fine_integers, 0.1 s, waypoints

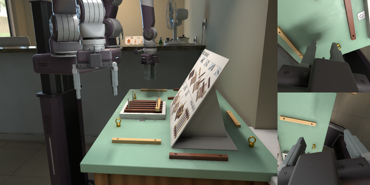R 304 -399 174, 1 0 -100, -82 -57 -1, 94. L 290 176 112, -1 -1 -100, -41 -91 1, 36. Base. Camera 647 -975 338, -34 91 -25, 94 34 -2
30412,-39861,17355,-27839,14483,-115,9400,28955,17634,11168,30628,-6606,-81,3580,0,0,0

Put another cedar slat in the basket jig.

30348,-39872,17373,-27851,14489,-129,9400,26316,22316,11148,31276,-2983,-113,3580,50,-21,10
